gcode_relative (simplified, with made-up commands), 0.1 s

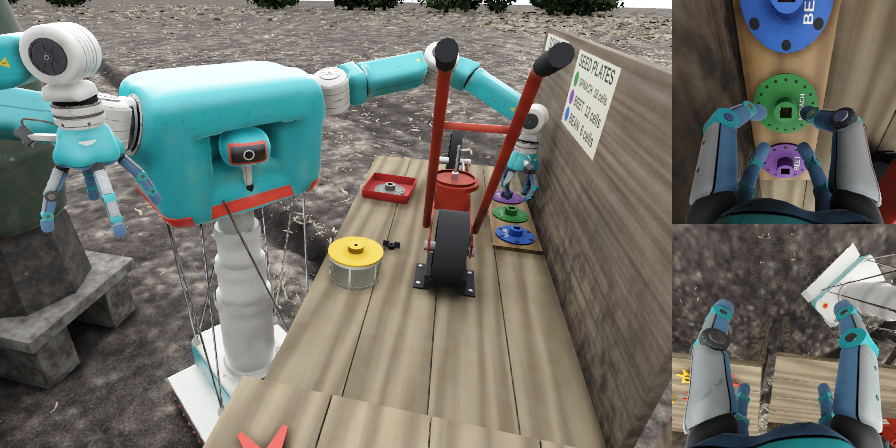R 318 -347 1017, 1 0 -100, 0 100 0, 126, tips 0 -73 123, 72 0 123, 0 72 123, -72 0 123. L 414 671 801, 1 0 -100, -14 -99 0, 51, tips 0 32 123, 33 0 123, 0 -32 123, -32 0 123. Base. Camera 965 -440 1302, -68 56 -47, 63 78 1

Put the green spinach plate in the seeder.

T2 G91 G1 X-0.3 Y-0.9 Z-4.6 A0.0 B0.0 C0.0 S51.7
